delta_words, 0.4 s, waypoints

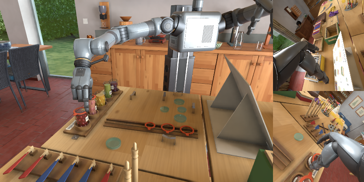R -197 323 608, 0 100 -1, 0 -1 -100, 53, tips 16 -1 124, 28 93 126, 6 43 75, -13 40 67. L 474 74 685, 0 100 0, -25 0 97, 96, tips 17 13 122, 29 -106 123, 6 -107 125, -18 -107 121. Base. Camera 458, 0 41 91, 100 0 0

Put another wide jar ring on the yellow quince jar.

R right 145 down 38 near 3 tipaway 1 ccw 6t500500500i500500500m500500500r500500500 L right 0 B500500500
